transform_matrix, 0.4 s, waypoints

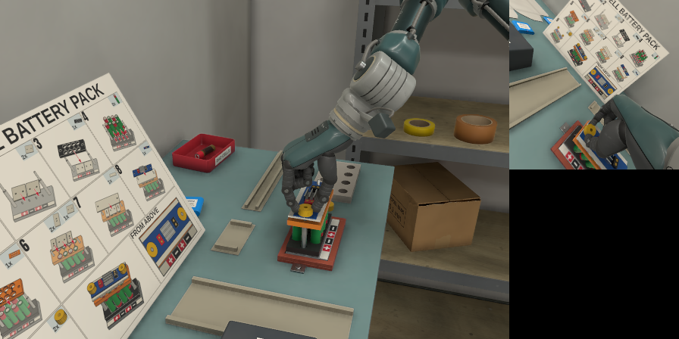R 450 -41 104, 0 0 -100, 95 32 0, 8, tips 15 30 124, 15 62 125, 6 45 63, -10 43 55, -22 42 51. Base. Camera 289 666 517, 30 -85 -44, -94 -33 0
matrix: -0.323 0.946 -0.001 0.450 0.946 0.323 -0.005 -0.041 -0.004 -0.002 -1.000 0.104; gripper: 0.008; thumb: 0.015 0.030 0.124; index: 0.015 0.062 0.125; middle: 0.006 0.045 0.063; ring: -0.010 0.043 0.055; little: -0.022 0.042 0.051
base: 0.000 0.000 0.000

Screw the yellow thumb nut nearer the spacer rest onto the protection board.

matrix: 0.564 0.826 0.005 0.451 0.826 -0.564 -0.007 -0.040 -0.004 0.008 -1.000 0.105; gripper: 0.000; thumb: 0.017 0.043 0.120; index: 0.017 0.048 0.121; ring: -0.010 0.044 0.055
